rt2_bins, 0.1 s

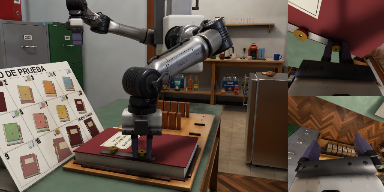R 508 102 330, 0 0 -100, 0 100 0, 94. L 311 796 68, 0 0 -100, -98 20 0, 22. Base. Camera 405 1439 340, -15 -97 -20, -99 15 0

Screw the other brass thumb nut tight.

0 128 128 128 128 128 128 0 128 128 128 128 128 83 254 128 128 128
